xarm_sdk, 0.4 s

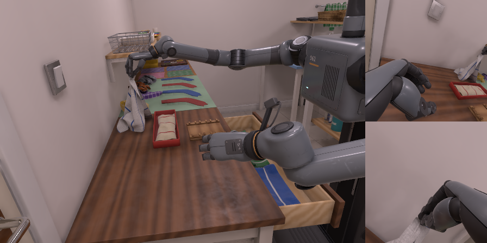R 840 -355 1088, 50 1 -87, 86 14 49, 0, tips 14 41 124, 23 46 123, 6 51 126, -13 47 121. L 531 214 999, 2 -86 -51, -100 -2 0, 28, tips 17 -24 124, 26 -69 125, 6 -69 125, -15 -69 121. Base. Camera 632 783 1325, -1 -91 -41, -100 5 -8
right.set_servo_cartesian([839.5, -354.9, 1088.2, 150.4, 3.5, 97.2])
right.set_gripper_position(0)
right.move_thumb(14.3, 40.6, 123.8)
right.move_index(23.3, 45.5, 123.2)
right.move_middle(5.6, 51.0, 126.0)
right.move_ring(-12.6, 47.3, 120.9)
left.set_servo_cartesian([531.4, 214.0, 999.2, 179.9, -59.6, -88.8])
left.set_gripper_position(252)
left.move_thumb(16.8, -24.3, 123.6)
left.move_index(25.5, -69.1, 124.6)
left.move_middle(5.6, -69.3, 124.5)
left.move_ring(-14.5, -69.0, 121.3)
base.move(0.0, 0.0, 0.0)

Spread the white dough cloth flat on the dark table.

right.set_servo_cartesian([839.6, -348.7, 1170.5, 146.9, 1.8, 96.6])
right.move_thumb(20.7, 71.2, 109.1)
right.move_index(22.3, 32.2, 116.9)
right.move_middle(5.6, 38.5, 119.8)
right.move_ring(-13.0, 47.2, 120.9)
left.set_servo_cartesian([531.3, 214.2, 999.2, 180.0, -59.6, -88.8])
left.set_gripper_position(254)
left.move_thumb(16.8, -24.4, 123.6)
left.move_index(25.7, -69.7, 124.7)
left.move_middle(5.6, -69.0, 125.1)
left.move_ring(-14.1, -69.1, 121.3)
